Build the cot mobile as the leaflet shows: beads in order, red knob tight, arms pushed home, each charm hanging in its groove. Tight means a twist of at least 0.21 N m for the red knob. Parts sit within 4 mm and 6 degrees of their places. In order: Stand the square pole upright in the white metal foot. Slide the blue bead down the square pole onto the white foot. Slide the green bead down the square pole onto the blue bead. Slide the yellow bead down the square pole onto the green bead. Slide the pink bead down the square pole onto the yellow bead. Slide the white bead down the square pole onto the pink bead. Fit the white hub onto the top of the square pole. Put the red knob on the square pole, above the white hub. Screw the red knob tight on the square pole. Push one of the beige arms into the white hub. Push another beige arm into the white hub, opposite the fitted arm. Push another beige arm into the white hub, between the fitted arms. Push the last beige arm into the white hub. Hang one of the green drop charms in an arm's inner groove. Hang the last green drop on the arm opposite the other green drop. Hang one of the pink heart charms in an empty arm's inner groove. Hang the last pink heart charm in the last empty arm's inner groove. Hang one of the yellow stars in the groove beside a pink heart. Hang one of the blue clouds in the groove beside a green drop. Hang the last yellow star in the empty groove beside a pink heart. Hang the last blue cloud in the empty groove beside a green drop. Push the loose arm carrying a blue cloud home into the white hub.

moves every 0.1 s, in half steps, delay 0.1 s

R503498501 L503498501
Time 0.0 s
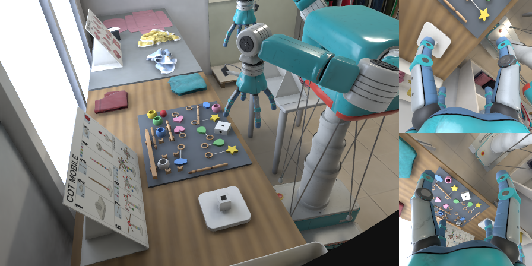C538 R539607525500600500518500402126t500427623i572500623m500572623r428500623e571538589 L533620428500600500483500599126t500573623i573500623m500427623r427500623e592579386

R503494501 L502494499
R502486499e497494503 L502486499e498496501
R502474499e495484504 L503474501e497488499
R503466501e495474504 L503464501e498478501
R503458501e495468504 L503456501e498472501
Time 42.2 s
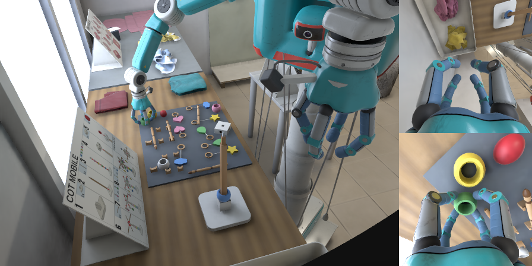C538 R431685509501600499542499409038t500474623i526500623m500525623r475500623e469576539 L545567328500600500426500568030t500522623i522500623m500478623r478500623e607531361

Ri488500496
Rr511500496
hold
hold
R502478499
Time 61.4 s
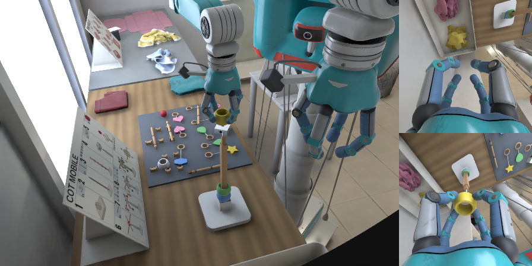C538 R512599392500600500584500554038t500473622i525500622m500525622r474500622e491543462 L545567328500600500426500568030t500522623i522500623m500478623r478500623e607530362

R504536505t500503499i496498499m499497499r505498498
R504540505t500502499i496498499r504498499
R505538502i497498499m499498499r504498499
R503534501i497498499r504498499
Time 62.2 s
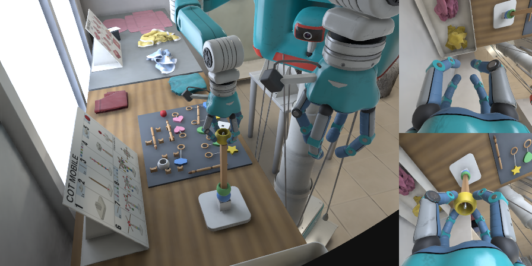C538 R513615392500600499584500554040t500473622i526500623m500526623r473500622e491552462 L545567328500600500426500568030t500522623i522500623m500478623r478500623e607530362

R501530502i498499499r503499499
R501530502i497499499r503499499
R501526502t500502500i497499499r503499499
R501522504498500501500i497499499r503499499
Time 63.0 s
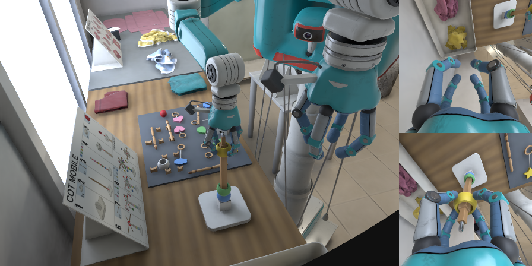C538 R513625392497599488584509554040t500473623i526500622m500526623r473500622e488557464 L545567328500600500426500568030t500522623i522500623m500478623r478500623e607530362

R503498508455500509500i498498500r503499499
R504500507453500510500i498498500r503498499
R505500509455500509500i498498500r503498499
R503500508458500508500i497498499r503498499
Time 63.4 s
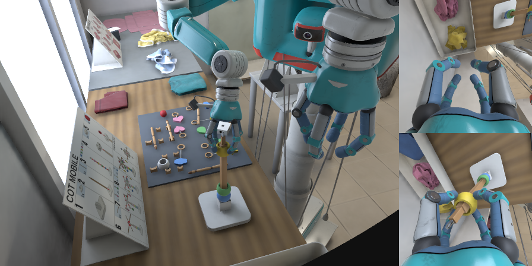C538 R513625393490589456583532546041t500472623i527500622m500526623r473500622e480558474 L545567328500600500426500568030t500522623i522500623m500478623r478500623e607530362

R502498506467498507500i497498499m500498499r504498499
R501498504479498505500t500503499i497498500r504498499
R500502500496500501500i497498500r504498499
R501508497512500498500i498498500r505498499
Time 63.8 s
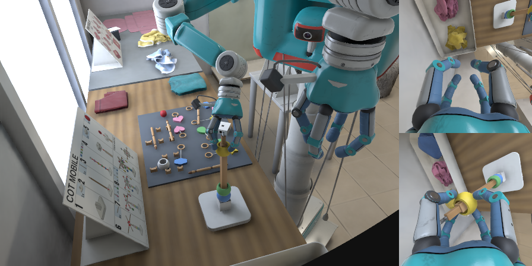C538 R513625394487578439581544539042t500471623i527500622m500526623r472500623e476564481 L545567328500600500426500568030t500522623i522500623m500478623r478500623e607530362

R501526497518500496500i497498500m499499500r505498499e514494478
R500546500516500497500i497498500r505498499e515508482
R501562502i497498499r504498498e517532488
R501574502502500499500i496498499r504498499e517546494
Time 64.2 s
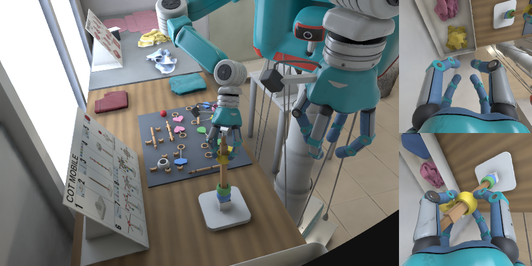C538 R513633393489585448582537544042t500471623i528500623m500527623r472500623e478564477 L545567328500600500426500568030t500522623i522500623m500478623r478500623e607530362

R503576501i496498499r504498499
R503572501500500500500i497498499r504498499
R501564502i497498499r504498499
R501552502i497498499r504498499
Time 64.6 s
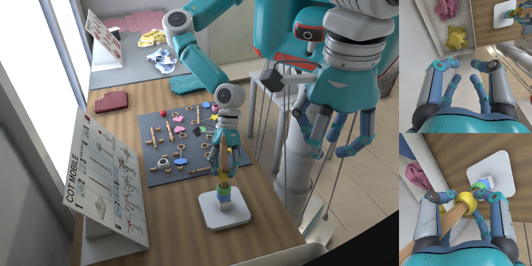C538 R513650393490585448582536544042t500471623i527500623m500527623r472500623e482574477 L545567328500600500426500568030t500522623i522500623m500478623r478500623e607530362

R501536502i497498499r504498499
R501522502t500504499i497498499r504498499
R503508501i497498499r504498499
Rt500503499i497498499r504498499
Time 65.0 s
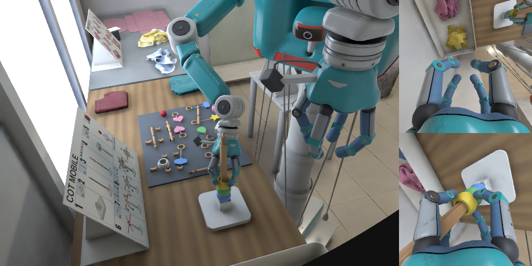C538 R513658393490585448582537544042t500471623i527500623m500527623r472500623e485581477 L545567328500600500426500568030t500522623i522500623m500478623r478500623e607530362

Ri497498500r505498499
Ri497498500r505498499
Ri498499500r503499499
Rt500501500i499500500m500499500r501500500
Rt500499500i501500500m500501500r499500500
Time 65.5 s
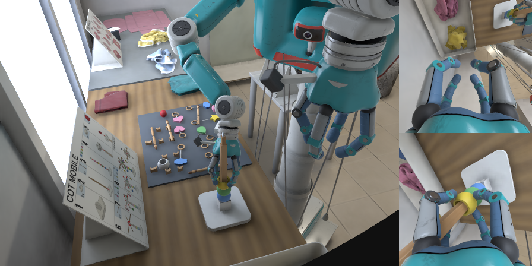C538 R513658393489585448582537544042t500471623i527500623m500527623r472500623e485581477 L545567328500600500426500568030t500522623i522500623m500478623r478500623e607530362

Rt500498500i502500500m500503500r498500500
Rt500497500i504500500m500504500r497500500
R501498502t500497500m500504500r497500500
Rt500498500m500504500
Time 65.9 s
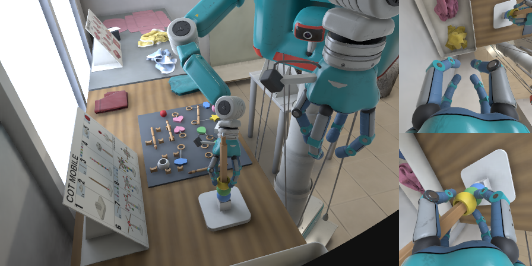C538 R513658393490585448582537544048t500468623i530500623m500529623r469500623e485581477 L545567328500600500426500568030t500522623i522500623m500478623r478500623e607530362

Ri502500500
Ri502500500m500502500r499500500
hold
R501494504
R505482513e491486503
R507468527
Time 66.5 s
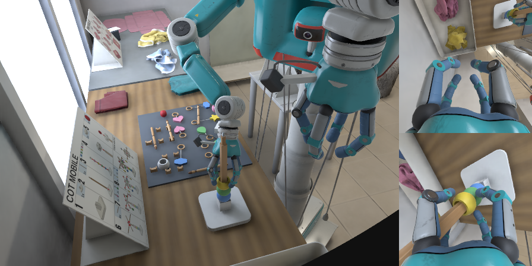C538 R513658393490585448582537544053t500467623i533500623m500533623r467500623e485581477 L545567328500600500426500568030t500522623i522500623m500478623r478500623e607530362

R509452544
R511440557502502499500
R506448574502510493500
R501468589504520488500e462486555
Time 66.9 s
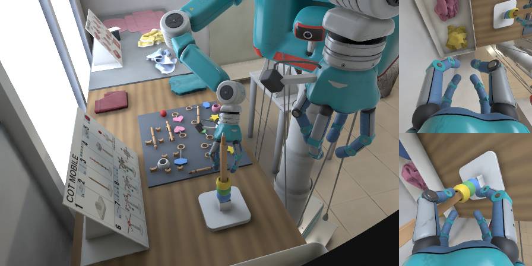C538 R515648402489585449582537543053t500467623i533500623m500533623r467500623e479575482 L545567328500600500426500568030t500522623i522500623m500478623r478500623e607530361

R498490604509532482500
R497506613510538480500
R497514620510542480500
R497516620510544480500e483520586
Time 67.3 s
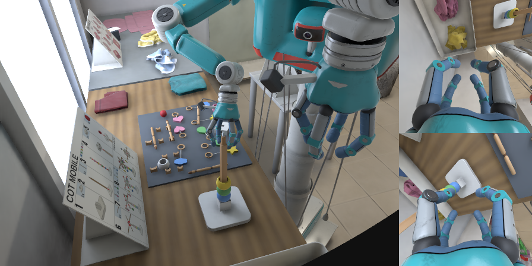C538 R515646424490589455594524526053t500467623i533500623m500533623r467500623e471576497 L545567328500600500426500568030t500522623i522500623m500478623r478500623e607530362

R498518617510542480500e487514587
R498520617510542480500e492512594
R498522617510542480500e500516604
R496524618511542482500e517530623
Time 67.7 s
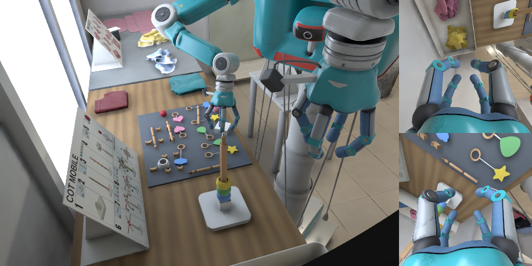C538 R514650450491593465600507494053t500467623i533500623m500533623r467500623e468580518 L545567328500600500426500568030t500522623i522500623m500478623r478500623e607530362

R491528617511544483500e535540640
R488532614512544485500e549534642
R486536613513544487500e559524634
R483540611511544490500e566512625
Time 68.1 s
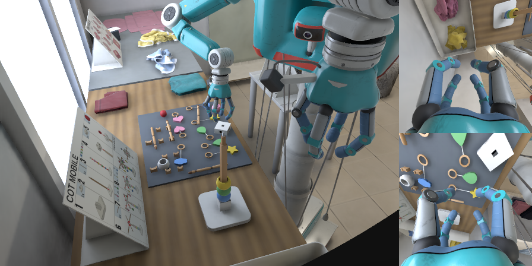C538 R512657476494597476592496462053t500467623i533500623m500533623r467500623e475587547 L545567328500600500426500568030t500522623i522500623m500478623r478500623e607530362

R486538613512544492500e572502619
R488532614512544492500e576490609
R494524618512544492500e580480604
R502516618512542492500e586474595
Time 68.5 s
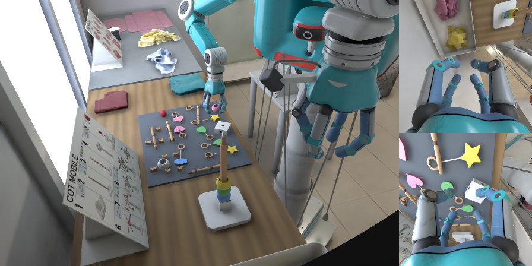C538 R508665501496599487573494432053t500467623i533500623m500533623r467500623e491587573 L545567328500600500426500568030t500522623i522500623m500478623r478500623e607530362

R512512608512540492500e589478581
R517512592511536494500e590488564
R516510566508530497500e577498546
R512508542506520498500e558506527
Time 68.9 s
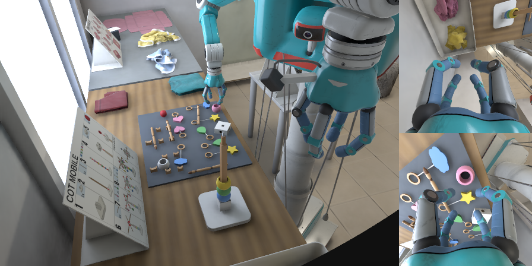C538 R510669524499600496549497413053t500467623i533500623m500533623r467500623e510582591 L545567328500600500426500568030t500522623i522500623m500478623r478500623e607530362

R507504521504510499500e534508512
hold
hold
hold
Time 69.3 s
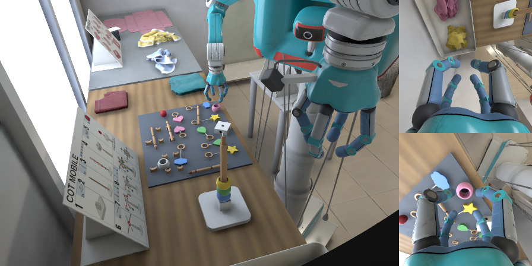C538 R511670530500600499541499409053t500467623i533500623m500533623r467500623e518583595 L545567328500600500426500568030t500522623i522500623m500478623r478500623e607530362

hold
hold
R500516500e518520498
R500534500e534536495
R501546502
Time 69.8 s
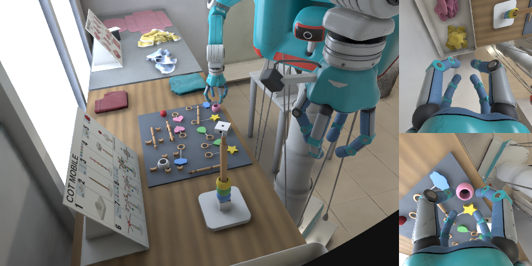C538 R511673530500600499541499409053t500467623i533500623m500533623r467500623e519584595 L545567328500600500426500568030t500522623i522500623m500478623r478500623e607530362

R501548502
R499540503
R500530500
R500516500
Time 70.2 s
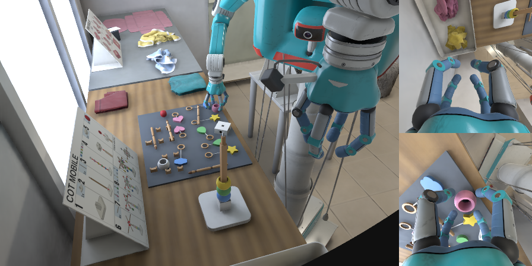C538 R511683530500600499541499409053t500467623i533500623m500533623r467500623e524591592 L545567328500600500426500568030t500522623i522500623m500478623r478500623e607530362

hold
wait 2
Rt500509500i492500500m500492500r509500500
Rt500502499i497500499m500498499r503500499
Rt500506498i492500498m500492498r509500498
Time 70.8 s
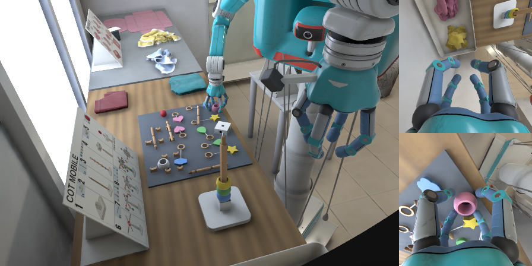C538 R511684530500600499541499409050t500468623i532500623m500532623r468500623e524593591 L545567328500600500426500568030t500522623i522500623m500478623r478500623e607530361

Rt500505500i495500500m500496500r505500500
Rt500503501i497500501m500497501
Rt500498501i502500501m500498501r498500501
Rt500501499i497500499m500497499r504500499
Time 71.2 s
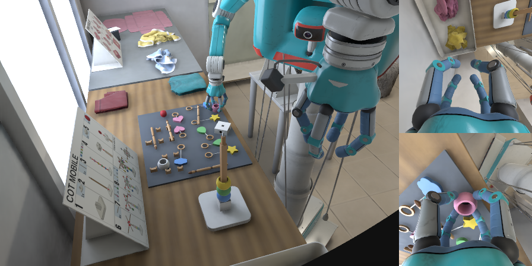C538 R511684530500600499541499409039t500474623i527500623m500526623r474500623e524593591 L545567328500600500426500568030t500522623i522500623m500478623r478500623e607530362

Rt500506497i491500496m500492497r509500496
Rt500509496i487500495m500488495r514500494
Rt500508497m500489496r512500495
hold
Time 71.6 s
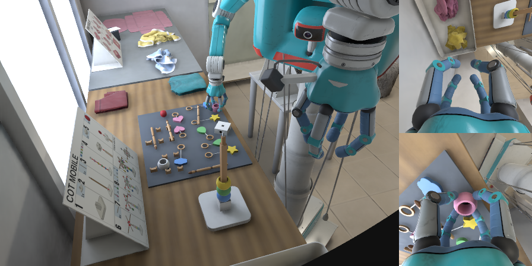C538 R511684530500600499541499409037t500474622i526500622m500525622r475500622e524593591 L545567328500600500426500568030t500522623i522500623m500478623r478500623e607530362

hold
R502478499
R501458496
R499442479500498500500e480484503
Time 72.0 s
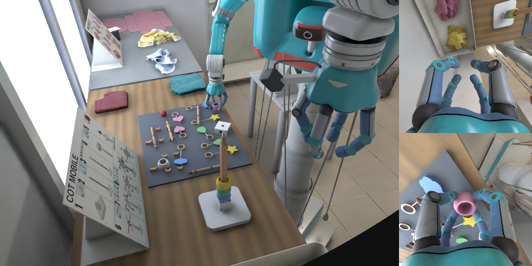C538 R511681530500600499541499409037t500474622i526500622m500524622r476500622e524592592 L545567328500600500426500568030t500522623i522500623m500478623r478500623e607530362

R496432459500494500500e467496490
R492436433501488502500e460522469
R489448413502486499500e454548446
R488452398500484500500e449562426
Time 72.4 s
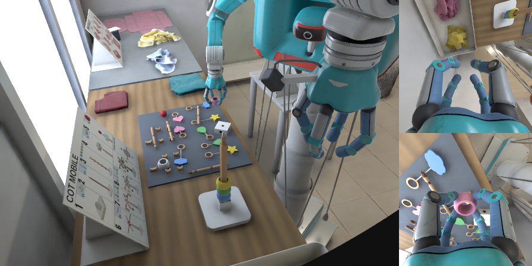C538 R510668519499600499546500411037t500474622i526500622m500524622r476500622e518592590 L545567328500600500426500568030t500522623i522500623m500478623r478500623e607530362

R489454394500484500500e447564413
R489454394500484500500e447558400
R488450392499482498500
R493446393499482498500
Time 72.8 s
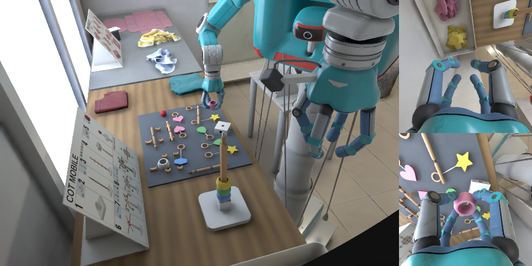C538 R507658495500600499557500418037t500474622i526500622m500524622r476500622e506605571 L545567328500600500426500568030t500522623i522500623m500478623r478500623e607530362

R497444398500482500500e450528380
R502434402500484500500e437502378
R509426408500484500500e422472379
R511424409500486500500e418446378
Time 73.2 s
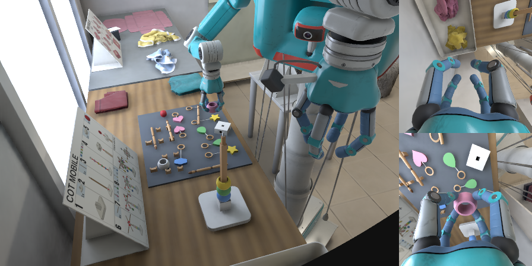C538 R506645473500600499568499426037t500474622i526500622m500524622r476500622e494611545 L545567328500600500426500568030t500522623i522500623m500478623r478500623e607530362

R511422409500488500500e420426377
R509420410499490498500e431412380
R510420412499490498500e448406387
R511420409497490499500e466406393
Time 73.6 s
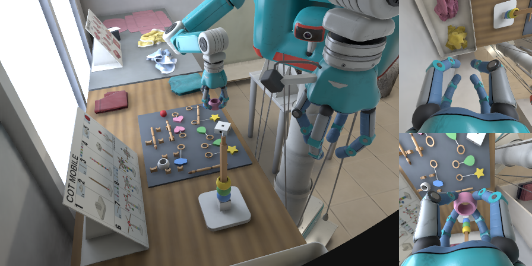C538 R509628453500600500574500433037t500474622i526500622m500524622r476500622e477596518 L545567328500600500426500568030t500522623i522500623m500478623r478500623e607530362

R511422409498492501500e480406399
R510422412500492500500e493406405
R509422410500490500500e504410412
R509426408497490499500e516416416
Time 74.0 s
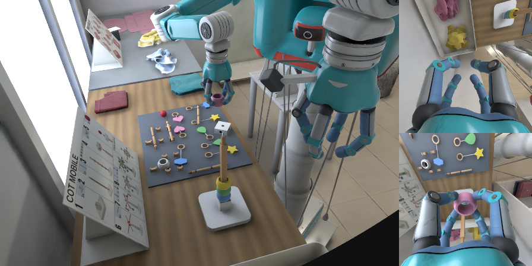C538 R511612433500600500579500439037t500474622i526500622m500524622r476500622e472574495 L545567328500600500426500568030t500522623i522500623m500478623r478500623e607530361

R509430404497492499500e527424419
R507446398498494501500e542444418
R506464394500494500500e553464420
R504482401e558476427
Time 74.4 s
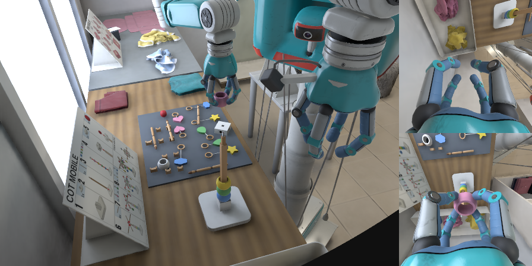C538 R512599411501600500582500443037t500474622i526500622m500524622r476500622e477558477 L545567328500600500426500568030t500522623i522500623m500478623r478500623e607530362

R502494415
R501498436
R501500460
R500498481
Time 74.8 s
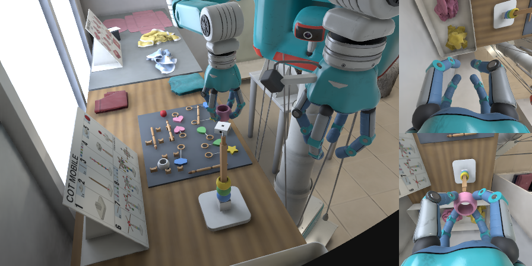C538 R513598393501600501583499444037t500474622i526500622m500524622r476500622e489554463 L545567328500600500426500568030t500522623i522500623m500478623r478500623e607530361

R501498496
hold
R501498502498498501500
hold
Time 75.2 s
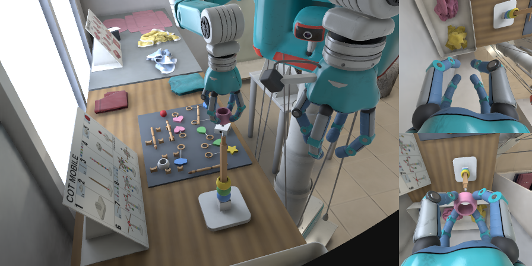C538 R513598392501600500583499444037t500474622i526500622m500524622r476500622e492553461 L545567328500600500426500568030t500522623i522500623m500478623r478500623e607530361

Ri488501496m501490496r511501496
R503500503t500506499i490501497m501491497r509501497
R503512503t500504499i492501498m501493498r507501498
R501526504i493501498m501495498r506501498
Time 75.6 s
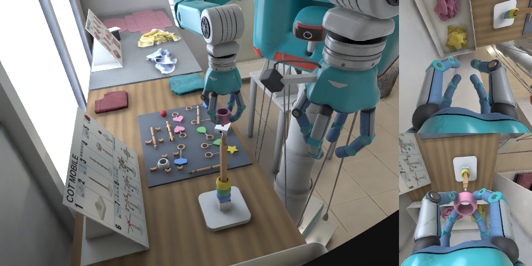C538 R513599392501600499583499445037t500474623i526500622m500524622r476500622e491553461 L545567328500600500426500568030t500522623i522500623m500478623r478500623e607530361

R503536503t500503499i494501498m501496498r505501498
R503540503i495501498m501496499r504501499
R503538501t500502499i495501498m501497499r504501499
R501534502i496501498m501496499r504501499
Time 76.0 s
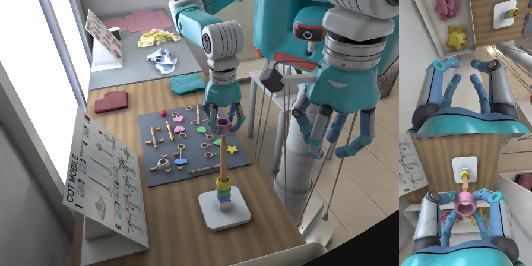C538 R513607392501600500583499445038t500474623i526500622m500525622r475500623e491558462 L545567328500600500426500568030t500522623i522500623m500478623r478500623e607530361

R501530502i496501499m501496499r504501499
R501530502i496501499r504501499
R501530502t500502500i496501499m501497499r503501499
R503530501i496501499r503501499
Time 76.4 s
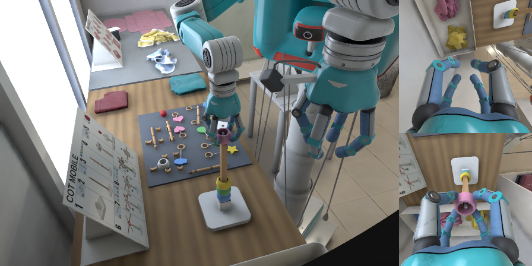C538 R513615392501600500583499445038t500473623i526500622m500525622r475500623e492562462 L545567328500600500426500568030t500522623i522500623m500478623r478500623e607530361

R503530501
R501530502i496501499r503501499
R501528502i496501499r503501499
R501522502i496501499r503501499
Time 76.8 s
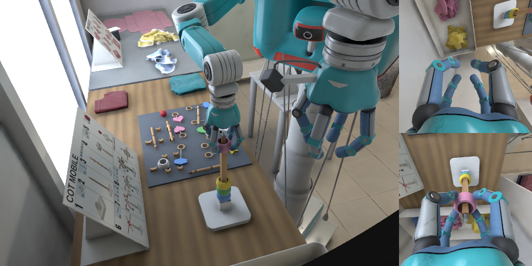C538 R513622392501600500583499445038t500473623i526500622m500525622r475500623e493565462 L545567328500600500426500568030t500522623i522500623m500478623r478500623e607530361

R501512504490500497500i496501499r503501499
R502502506479500494500
R498498507466502495500
R498498507458502493500
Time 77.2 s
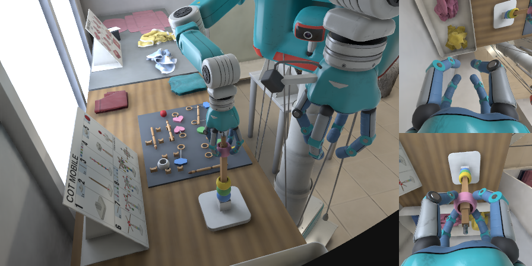C538 R513625392503599489583491445038t500473623i526500622m500525622r475500623e490569466 L545567328500600500426500568030t500522623i522500623m500478623r478500623e607530361

R501498508454500490500
R503500508454500490500
R501500508454500490500t500502499i497501499r504501499
R501500508457500492500i497501499r504501499
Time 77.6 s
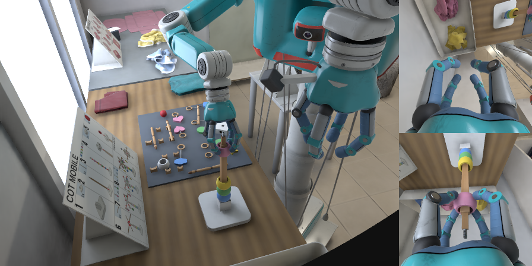C538 R513625393509589456581468451039t500473623i526500622m500526622r474500623e480576481 L545567328500600500426500568030t500522623i522500623m500478623r478500623e607530361

R500498506466500495500i497501499r505501498
R501498504478500497500i497501500m500496499r505501498
R502502499496500499500i497501500r506502498
R501510497511500502500i497502500r506502498
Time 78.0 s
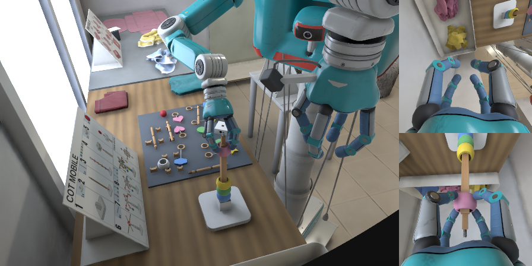C538 R512625393512578438580456459041t500473623i527500622m500527623r472500624e477583492 L545567328500600500426500568030t500522623i522500623m500478623r478500623e607530361

R501532497518500504500i497502499r506502498
R502554499516500503500i496502499m500494498r507502498
R503566501509500501500i496502499r506502498
R501574504t500502499i496502499r506502498
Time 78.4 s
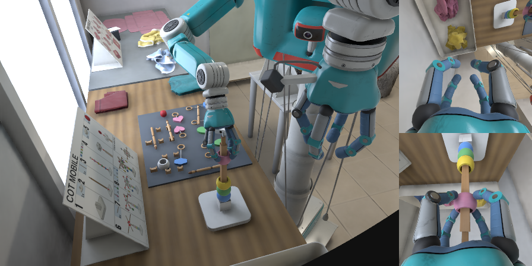C538 R513634392510585448581462455041t500473623i527500623m500527623r473500623e479584488 L545567328500600500426500568030t500522623i522500623m500478623r478500623e607530361

R501570502i496502499m500496498r505502498
R503558501i496502499m500495498r505502498
R501540502t500502500i496502499r505502499e510514499
R501522502i496502499m500496499r505502499
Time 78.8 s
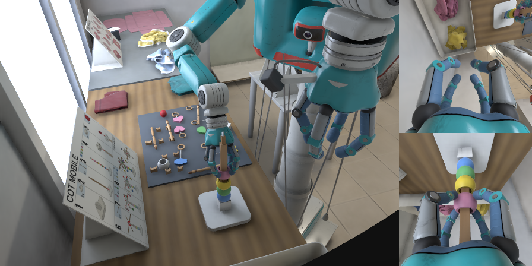C538 R513648393511585448581462455040t500473623i527500623m500526622r474500623e484591488 L545567328500600500426500568030t500522623i522500623m500478623r478500623e607530361

R501508502i496502499r505502499
Ri496502499r505502498
Ri497502499r505502498
Ri497502499r505502498
